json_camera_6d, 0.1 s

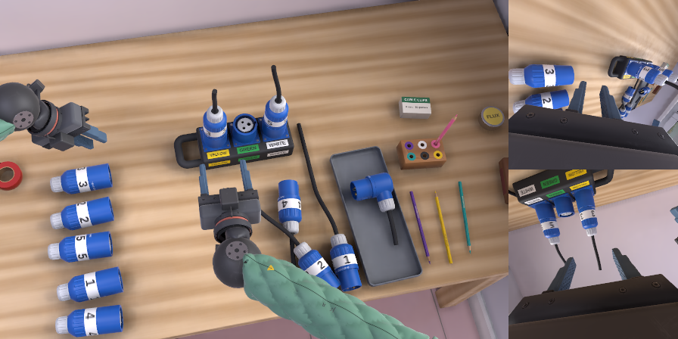R -61 0 1224, -15 -78 61, -99 11 -10, 68. L -332 -61 1307, 48 25 84, 85 -34 -39, 26. Camera 1346, 5 -40 -92
{"right": {"position": [-0.061, 0.000, 1.224], "rotation": [-0.011, 0.615, 0.788, -0.988, 0.114, -0.103], "gripper": 0.068}, "left": {"position": [-0.332, -0.061, 1.307], "rotation": [-0.192, -0.906, 0.376, 0.855, -0.343, -0.390], "gripper": 0.026}}

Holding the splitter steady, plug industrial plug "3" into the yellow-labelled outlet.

{"right": {"position": [-0.060, 0.003, 1.223], "rotation": [-0.010, 0.617, 0.787, -0.988, 0.114, -0.102], "gripper": 0.068}, "left": {"position": [-0.373, -0.064, 1.277], "rotation": [-0.188, -0.905, 0.382, 0.856, -0.342, -0.388], "gripper": 0.026}}
